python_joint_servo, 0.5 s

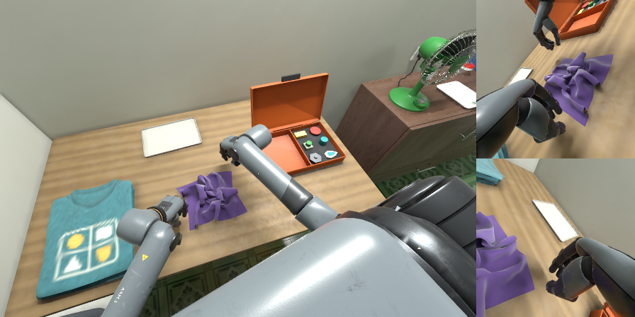R joints 2 17 -12 96 20 -57 -5, 557 -237 77, 1 0 -100, 95 32 1, 14, tips 16 31 124, 25 62 125, 6 62 125, -14 63 121. L joints -2 20 -46 109 9 -57 7, 426 18 69, -2 2 -100, -75 66 3, 14, tips 17 -31 124, 25 -62 125, 6 -62 125, -14 -63 121. Torso joints 810. Base. Camera 114 -35 755, 52 -28 -81, -47 -88 0
right.servo_j([0.041, 0.296, -0.211, 1.673, 0.355, -0.988, -0.092])
right.gripper.move(0.014)
right.move_thumb(0.016, 0.031, 0.124)
right.move_index(0.025, 0.062, 0.125)
right.move_middle(0.006, 0.062, 0.125)
right.move_ring(-0.014, 0.063, 0.121)
left.servo_j([-0.028, 0.354, -0.794, 1.895, 0.149, -1.002, 0.129])
left.gripper.move(0.014)
left.move_thumb(0.017, -0.031, 0.124)
left.move_index(0.025, -0.062, 0.125)
left.move_middle(0.006, -0.062, 0.125)
left.move_ring(-0.014, -0.063, 0.121)
torso.move(0.810)
base.move(0.000, 0.000, 0.000)

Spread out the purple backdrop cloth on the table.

right.servo_j([0.005, 0.265, -0.240, 1.616, 0.317, -0.897, -0.097])
right.move_thumb(0.017, 0.031, 0.124)
left.servo_j([-0.046, 0.314, -0.828, 1.790, 0.092, -0.910, 0.144])
left.move_index(0.025, -0.062, 0.124)
left.move_middle(0.006, -0.061, 0.124)
